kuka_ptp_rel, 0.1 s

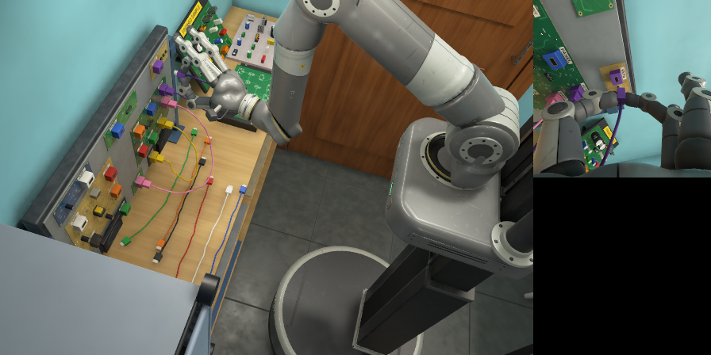R joints 0 55 -5 126 45 -115 58, 705 -78 1184, 99 -16 6, -10 -25 96, 5, tips 0 -17 157, 30 95 176, 0 11 160, -30 95 176. Torso joints 984. Base. Camera 342 651 1946, 8 -56 -83, -95 -31 11

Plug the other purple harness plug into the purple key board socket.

PTP_REL {A1 -1.14, A2 0.28, A3 -1.38, A4 -1.04, A5 -0.64, A6 1.74, A7 -3.83}
GRIP(0.0)
